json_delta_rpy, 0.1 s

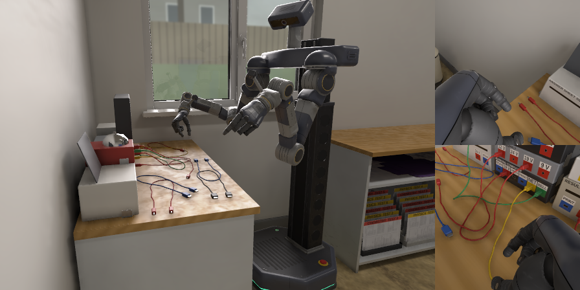R 427 -368 861, -16 50 -85, 95 30 0, 17, tips 15 24 125, 15 70 126, 6 43 74, -10 40 66, -21 39 60. L 526 265 995, 56 -47 -68, -65 -76 -1, 18, tips 15 -24 124, 15 -71 125, 6 -43 74, -10 -40 66, -21 -39 60. Base. Camera 1000 1097 1175, -45 -86 -23, -89 46 0

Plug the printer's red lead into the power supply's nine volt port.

{"right": {"position": {"x": 2.6, "y": -9.9, "z": -13.8}, "rotation": {"roll": -0.9, "pitch": -0.5, "yaw": 0.7}}}
